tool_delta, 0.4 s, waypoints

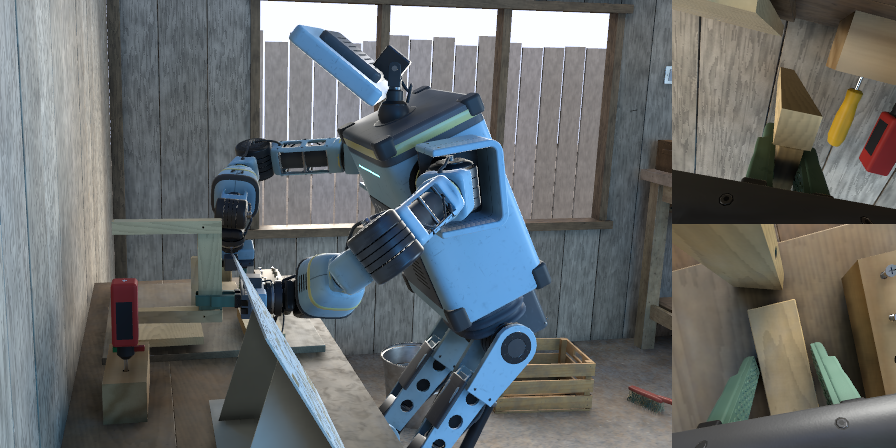R -248 571 1925, -7 94 33, 98 0 22, 52. L -245 471 1505, -99 -1 -14, 14 0 -99, 15. Base. Camera 1405, 0 21 98, 100 -2 0

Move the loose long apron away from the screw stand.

R502500494500501500481 L500500500500500500485 B500500500
